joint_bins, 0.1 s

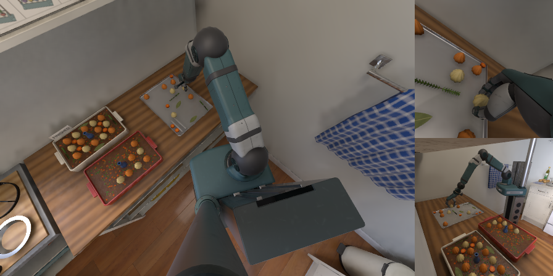R joints -12 52 95 -5 2, 674 142 39, 1 2 -100, 98 18 1, 29, tips 15 24 124, 21 67 125, 3 69 126. Torso joints 644. Base. Camera -6 159 790, 35 -9 -93, -25 -97 0

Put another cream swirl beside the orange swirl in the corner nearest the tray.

128 126 128 130 128 38 128 128 128 128 128 128 128 128 128 128 128 128 128
